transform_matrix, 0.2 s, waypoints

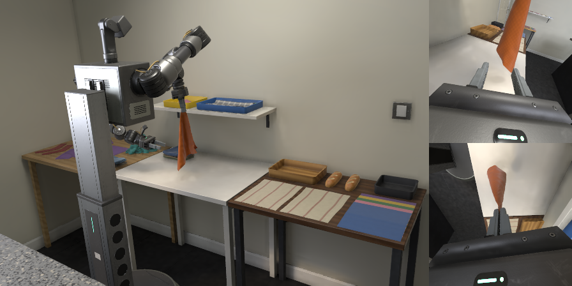R 449 -55 1212, 5 -14 -99, 96 29 0, 2. L 418 124 982, 30 -93 -21, -95 -31 0, 50. Base. Camera -1066 -1552 1645, 73 62 -29, 63 -77 -6
right matrix: -0.286 0.957 0.048 0.449 0.946 0.290 -0.144 -0.055 -0.152 0.004 -0.988 1.212; gripper: 0.002
left matrix: 0.066 -0.952 0.298 0.418 -0.202 -0.305 -0.930 0.124 0.977 0.001 -0.213 0.982; gripper: 0.050
base: 0.000 0.000 0.000

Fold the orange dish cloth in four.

right matrix: -0.429 0.900 0.080 0.448 0.887 0.436 -0.151 -0.055 -0.170 0.006 -0.985 1.212; gripper: 0.000
left matrix: 0.066 -0.952 0.298 0.418 -0.202 -0.306 -0.930 0.124 0.977 0.001 -0.213 0.982
